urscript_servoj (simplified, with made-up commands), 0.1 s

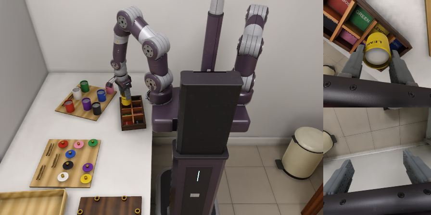R joints 19 8 43 116 0 13 -19, 309 -274 112, 0 0 -100, 0 100 0, 94. L joints 51 6 42 118 16 17 -119, 231 374 123, 4 -8 -100, 78 62 -1, 48. Torso joints 717. Base. Camera -930 191 1072, 74 -1 -67, -1 -100 1
right: servoj([0.3319, 0.1347, 0.7512, 2.0215, 0.0027, 0.2352, -0.3345])
right: rq_move(0)
left: servoj([0.8974, 0.0963, 0.7357, 2.0553, 0.2848, 0.2966, -2.0731])
left: rq_move(125)
set_torso([0.717])
set_base([0.000, 0.000, 0.0000])

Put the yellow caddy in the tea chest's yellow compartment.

left: servoj([0.8999, 0.1289, 0.7928, 2.0138, 0.3392, 0.2473, -2.1317])
left: rq_move(138)
set_base([0.000, 0.000, -0.0001])
